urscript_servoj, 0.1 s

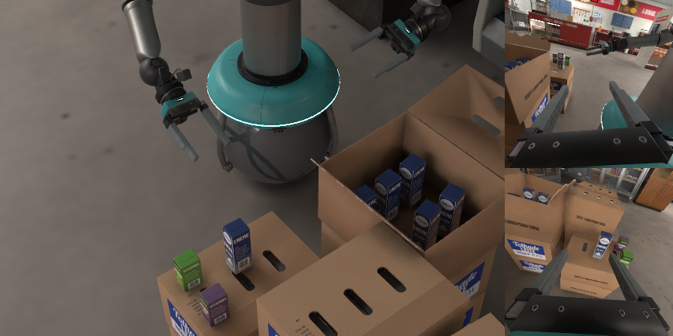R joints -42 20 24 102 111 -20 84, 296 -370 529, 92 5 -39, 12 -98 15, 80. L joints 3 42 -35 75 -44 72 -104, 274 92 541, 1 -99 -12, -96 -5 29, 80. Torso joints 9. Camera 1498 -984 1843, -60 36 -72, 55 83 -5
servoj([-0.7331, 0.3577, 0.4143, 1.7859, 1.9445, -0.3533, 1.4651]) # right
rq_move(0) # right
servoj([0.0580, 0.7355, -0.6172, 1.3114, -0.7730, 1.2525, -1.8118]) # left
rq_move(0) # left
set_torso([0.009])

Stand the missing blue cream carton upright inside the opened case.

servoj([-0.7401, 0.4597, 0.3569, 1.7940, 1.8615, -0.2672, 1.6494]) # right
servoj([0.0584, 0.7345, -0.6174, 1.3096, -0.7732, 1.2529, -1.8127]) # left
